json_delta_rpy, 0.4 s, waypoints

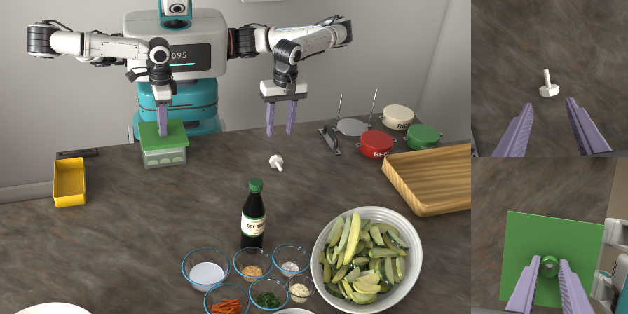R 310 -73 118, 2 -2 -100, -100 -7 -2, 27. L 402 271 142, 0 0 -100, 6 -100 0, 50. Base. Camera 1623 -128 1022, -77 17 -61, 19 98 3

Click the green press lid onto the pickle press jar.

{"right": {"position": {"x": -29.5, "y": 0.9, "z": -8.1}, "rotation": {"roll": -1.8, "pitch": -2.4, "yaw": 0.0}, "grip": 0.00}, "left": {"position": {"x": -0.6, "y": 0.3, "z": 0.1}}}
